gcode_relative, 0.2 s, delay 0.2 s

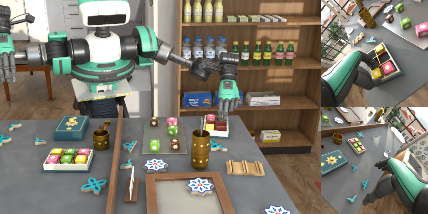R 445 -396 229, 0 0 -100, 100 0 0, 96, tips 15 -12 123, 21 106 124, 4 106 125, -13 107 122, -28 104 102. L 648 329 40, 0 -1 -100, -88 47 0, 33, tips 14 -22 125, 24 -71 126, 6 -71 125, -10 -43 56, -22 -42 51. Base. Camera 1724 -333 602, -86 33 -39, 35 93 0

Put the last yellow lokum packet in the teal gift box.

T2 G91 G1 X-0.2 Y-1.0 Z9.8
T2 M100 (index) 0.0 1.0 0.0
